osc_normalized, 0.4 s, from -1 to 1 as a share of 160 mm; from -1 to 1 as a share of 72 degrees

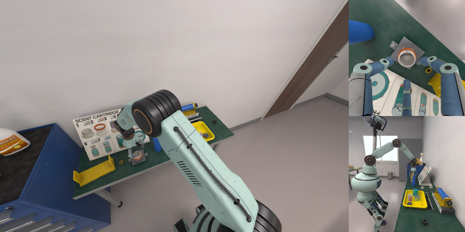R 521 201 100, 1 0 -100, 0 100 0, 65, tips 0 -41 146, 35 20 146, -35 20 147. Base. Camera 46 170 776, 64 -35 -68, -48 -88 0

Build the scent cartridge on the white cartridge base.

[-0.032, -0.231, 0.523, -0.002, 0.002, -0.075, 0.28, 0.000, 0.034, 0.005, -0.026, -0.016, 0.006, 0.025, -0.017, 0.007, 0.000, 0.000, 0.000]
